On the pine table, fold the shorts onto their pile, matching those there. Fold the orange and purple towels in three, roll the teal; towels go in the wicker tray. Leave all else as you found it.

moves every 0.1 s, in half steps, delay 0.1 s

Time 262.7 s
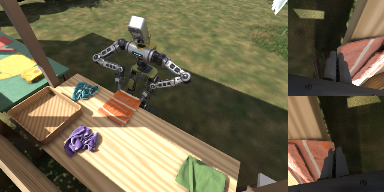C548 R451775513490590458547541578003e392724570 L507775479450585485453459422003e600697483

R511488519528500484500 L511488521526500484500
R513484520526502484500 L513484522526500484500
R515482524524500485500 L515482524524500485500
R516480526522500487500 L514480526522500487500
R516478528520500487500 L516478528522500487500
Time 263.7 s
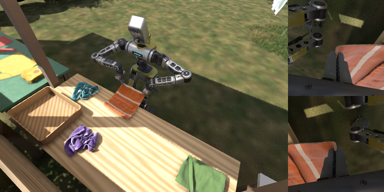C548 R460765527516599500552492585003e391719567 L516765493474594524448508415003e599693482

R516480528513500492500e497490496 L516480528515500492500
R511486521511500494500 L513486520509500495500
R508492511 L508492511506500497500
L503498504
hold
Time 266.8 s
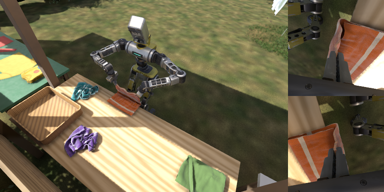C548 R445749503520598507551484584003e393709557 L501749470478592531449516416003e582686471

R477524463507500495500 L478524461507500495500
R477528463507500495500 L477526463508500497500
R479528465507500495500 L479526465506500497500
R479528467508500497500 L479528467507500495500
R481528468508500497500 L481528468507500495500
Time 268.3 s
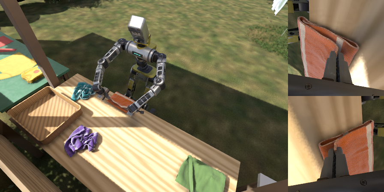C548 R431773480532591527548460578003e415714537 L487773446490586550452540422003e543702465

L500504498
hold
R500500500 L500500500
R500500500500500500510 L500498500500500500510
R500500500500500500507 L500498498500500500507
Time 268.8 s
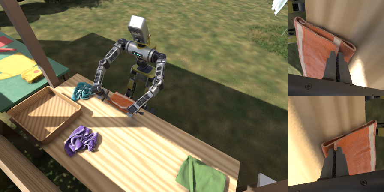C548 R430774479533590528548459578003e417714535 L487774445490586550452541422006e541704465

R497498496500500500513 L497498496500500500513
R497494492498500500500 L495494495
R495486491496500503509 L493488491496500503512
R492474487491500505500 L492474487491500505500
R492458485485500508503 L494456487485500508500
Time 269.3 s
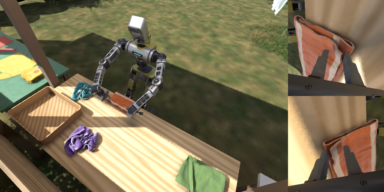C548 R429772478531591526548461579030e416712535 L485772443489587549452538421030e541702465

R494456489482500513500e455478524 L494450489483500508500e540456495
R499466492478500515504 L499456492481500509500e542458494
R503478495476500515500 L503462495481500507500
R506480497474500514503 L505462495482500504503
R510480499474500514500 L508462497482500504500
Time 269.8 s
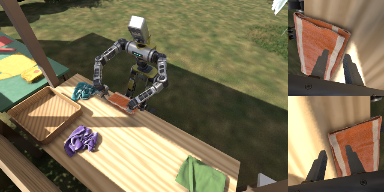C548 R429764475521597509551481584037e407709541 L485762441484592535450523417030e550693464

R512482500474500516504 L508464501480500505500
R517484504474500516500 L510466503480500505500
R521484507476500515504 L513468504482500504503
R526486511476500515500 L515470506482500504500e542470510
R530486512474500516503 L519470507480500505500
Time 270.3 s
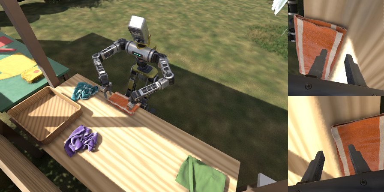C548 R433759476505598483552512585049e398708550 L488751442479596517449504414036e563684465

R532486516474500514500 L521472509480500505500
R535488517476500513504 L522474513482500504500
R541490521476500515500 L524476515482500504500
R546490524476500515503 L529478518482500504503
R546492528476498515500 L531482520482500504500
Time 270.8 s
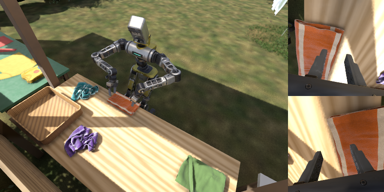C548 R441756480493592462549536579056e396709553 L493745444475597502449488415036e573681469

R546494528478498513500 L529486522482500504500
R542496525481500511500 L525490519486500504500
R533498520487500508500e514500484 L520494515490500501500
R520500511493500505500 L514498510
R507500505496500503500
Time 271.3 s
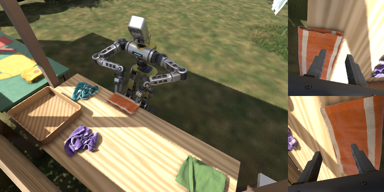C548 R453754487483582445543557571059e399710550 L500741450472595487450474417039e586681474

L502500500500500500500
hold
L500500500
L498506500496500501500
R500502500498500502500 L494512503492500503500
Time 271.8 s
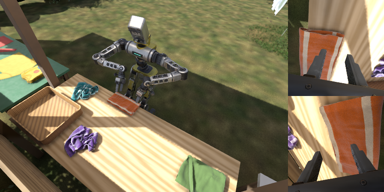C548 R454754487482581444542557570059e399710550 L501742450471595486450473418039e586681474

R500504502497502505500 L491522505487500508500
R503504504495502507500 L487530506481500511500
R501506504493502507500 L483534508477498511500
R501508506493502507500 L481536511473498512500
R503508508493502507500 L481534511472500514500
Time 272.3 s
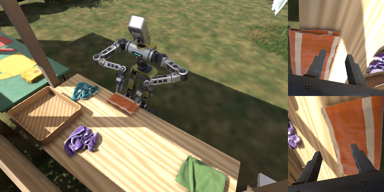C548 R454755488477578441541563567059e400711549 L498748451465589472454457422039e587684474

R503508508491502509500 L483532510472500514500
R503508508491502509500 L486530512474498514500e491520493
R501508508491502507500 L484528512474498514500
R503506508489502508500 L486524512472498514500
R503506508489500508500 L488522514472498514503
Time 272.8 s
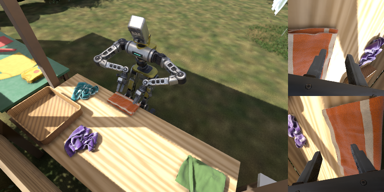C548 R454757490470569435536572560059e402714547 L493758455454572449462432437039e585692472

R503506508487500508500 L490520517472498516500
R501508510487500508500 L493520519472498516500
R506508511487500508500 L497516523472496514500
R506508513487500508500 L497514525472496514500
R506510515485500510500 L498512533472498514500
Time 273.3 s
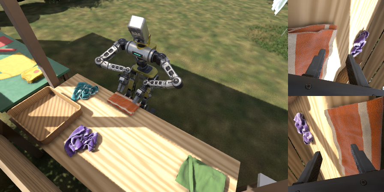C548 R456759492466560428531580551059e404717547 L491762460448553433473415454042e581702471

R506510517482500513500 L503510540474500514505
R509512521476500515500 L509506549474500516500
R512516527474500516505 L516504558474500516511e488568518
R515526532474500516500 L521510564478500513500e498574527
R519534538474500516505e532576524 L521520566485500508510e505574536
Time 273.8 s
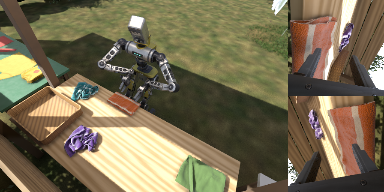C548 R458764499459537417519593532064e411725545 L495765475443526423487404477058e576722474

R517544532478500513500e524598555 L517534552491500505500e507564537
R507554521483500510503e517586564 L508544529494500503504e509550533
R501552504487500508500e511558551 L499548508496500503500e501534522
R497544494e505538540 L493544493
R495528493e500520526 L493530491
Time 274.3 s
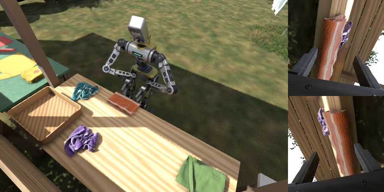C548 R460776503456521413511598518072e416744558 L496776482442520421490402482072e577734481

Re498508512
R500502498
hold
hold
R497500496 L497500496
R495500493e497502506 L495500493
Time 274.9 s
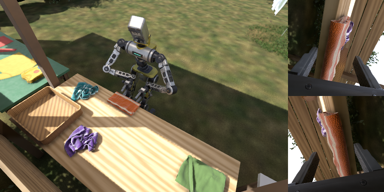C548 R460778503456521412511598518072e415745559 L496777481442520421490402482072e576734481

R492500487e494504513 L492502487
R489500481e494502513 L489502481
R487500480e493498507 L489500477
R487500480 L487500480
R487500482 L489500481
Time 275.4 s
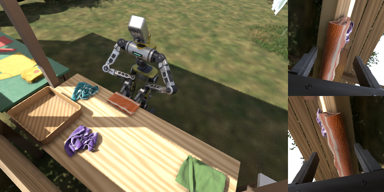C548 R458778499456521413511598518072e414745562 L494778477442520421490402482072e575733480

R490500483500500500497 L490500485500500500497
R494500489 L492500489
R497500492500500500495 L495498493500500500495
R497494494500500500495 L497492494
R497484496500500500495 L499484496500500500495
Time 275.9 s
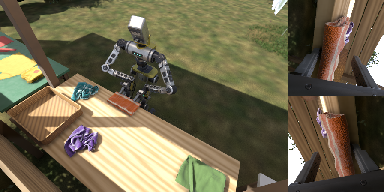C548 R455778495456521413511598518064e413744561 L491777473442520421490402482065e575732479

R498478498 L500480498
R500478498 L500480498
R497484496 L497484496
R495494493 L495492493
R492500487 L492498487
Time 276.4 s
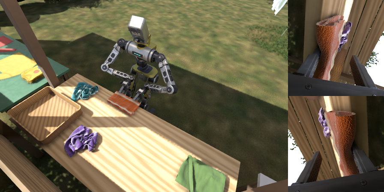C548 R455773494456521413511598518060e411742561 L491773472442520421490402482060e576730478

R489500481 L490502483
R485500476 L489502481
R482500472 L490502483
R482500470494500503500
L497502494
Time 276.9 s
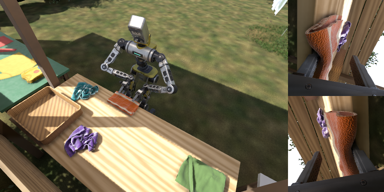C548 R455773494457525413512597521060e411742561 L489773469442520421490402483060e575729478

hold
hold
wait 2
L497504496
L497506494
hold
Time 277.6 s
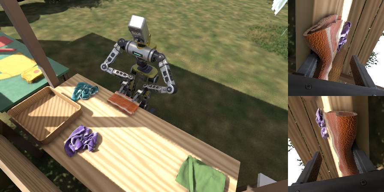C548 R455773494457526413513597522060e411742561 L489773469442520421490402483060e575729478

hold
hold
R485500476
R487500480e499494492
R492500487e501496492
R495500495
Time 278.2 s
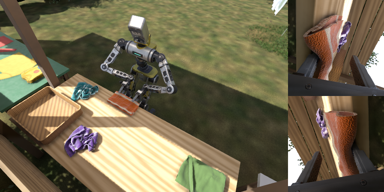C548 R455773494457524413512597521060e411742560 L488773468442520421490402482059e575729478

R500500498
R500498502
R502496502
R502492502
R502490500
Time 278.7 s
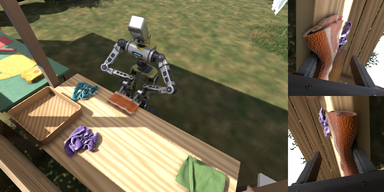C548 R455772495457521412511598518060e411742560 L488773468442520421490402482059e575729478

R500490498
hold
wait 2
R498500498
R497502496 L499500496
R495502493 L499498496
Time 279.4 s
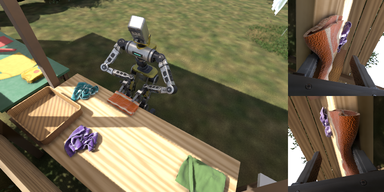C548 R455771494457521412511598518060e411742560 L488773468442520421490402482059e575729478

R494502489
R492500489 L498496500
R492500489 L498494500
R492502489
R492502489 L500496498
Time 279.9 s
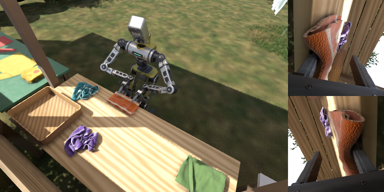C548 R453771492457521412511598518060e410741560 L488772468442520421490402482060e575729477

R495502491
R497502494 L500498500
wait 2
R500500500
hold
L502498502
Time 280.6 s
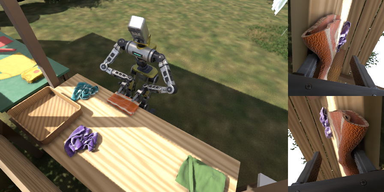C548 R452771490457521412511598518060e410741559 L488772468442520421490402482060e575729477

L503498504
hold
hold
hold
R498502498500500500496 L498502498500500500497
R497504494 L498504498500500500495
